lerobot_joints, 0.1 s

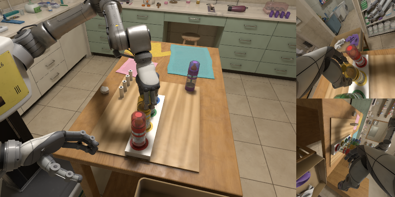R joints 88 84 -93 134 29 -17 -12, 624 -161 1054, 90 11 -42, -20 97 -16, 78, tips 11 4 134, 24 98 135, 6 98 135, -12 99 132. L joints 109 64 -97 104 106 -45 13, 682 146 1042, -4 4 -100, -68 73 6, 47, tips 13 -18 134, 26 -81 135, 7 -81 135, -12 -46 60. Torso joints 624. Base. Camera 858 -357 1499, -24 73 -64, 94 33 2
{"right_j1.pos": 87.5, "right_j2.pos": 84.2, "right_j3.pos": -92.9, "right_j4.pos": 133.5, "right_j5.pos": 28.9, "right_j6.pos": -17.2, "right_j7.pos": -11.6, "right_grip.pos": 76, "right_thumb_x.pos": 11.0, "right_thumb_y.pos": 3.9, "right_thumb_z.pos": 133.6, "right_index_x.pos": 24.3, "right_index_y.pos": 98.4, "right_index_z.pos": 135.3, "right_middle_x.pos": 6.3, "right_middle_y.pos": 98.3, "right_middle_z.pos": 135.2, "right_ring_x.pos": -11.7, "right_ring_y.pos": 98.6, "right_ring_z.pos": 131.6, "left_j1.pos": 108.7, "left_j2.pos": 63.6, "left_j3.pos": -97.4, "left_j4.pos": 104.1, "left_j5.pos": 105.6, "left_j6.pos": -45.2, "left_j7.pos": 13.2, "left_grip.pos": 45, "left_thumb_x.pos": 13.3, "left_thumb_y.pos": -18.2, "left_thumb_z.pos": 133.8, "left_index_x.pos": 26.1, "left_index_y.pos": -81.1, "left_index_z.pos": 135.5, "left_middle_x.pos": 6.6, "left_middle_y.pos": -80.8, "left_middle_z.pos": 135.3, "left_ring_x.pos": -11.5, "left_ring_y.pos": -46.4, "left_ring_z.pos": 60.0, "t1.pos": 624.0, "forward.pos": 0.0, "left.pos": 0.0, "turn_left.pos": 0.0}

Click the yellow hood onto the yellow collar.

{"right_j1.pos": 87.5, "right_j2.pos": 84.2, "right_j3.pos": -92.9, "right_j4.pos": 133.5, "right_j5.pos": 28.9, "right_j6.pos": -17.2, "right_j7.pos": -11.6, "right_grip.pos": 75, "right_thumb_x.pos": 10.9, "right_thumb_y.pos": 4.2, "right_thumb_z.pos": 133.6, "right_index_x.pos": 24.4, "right_index_y.pos": 98.7, "right_index_z.pos": 135.3, "right_middle_x.pos": 6.2, "right_middle_y.pos": 98.4, "right_middle_z.pos": 135.7, "right_ring_x.pos": -11.6, "right_ring_y.pos": 99.1, "right_ring_z.pos": 131.6, "left_j1.pos": 107.9, "left_j2.pos": 65.1, "left_j3.pos": -97.8, "left_j4.pos": 106.4, "left_j5.pos": 102.8, "left_j6.pos": -41.7, "left_j7.pos": 14.9, "left_grip.pos": 30, "left_thumb_x.pos": 15.6, "left_thumb_y.pos": -51.4, "left_thumb_z.pos": 124.9, "left_index_x.pos": 23.8, "left_index_y.pos": -64.0, "left_index_z.pos": 131.8, "left_middle_x.pos": 6.7, "left_middle_y.pos": -64.7, "left_middle_z.pos": 130.0, "left_ring_x.pos": -11.6, "left_ring_y.pos": -46.2, "left_ring_z.pos": 60.2, "t1.pos": 624.1, "forward.pos": 0.0, "left.pos": 0.0, "turn_left.pos": 0.0}
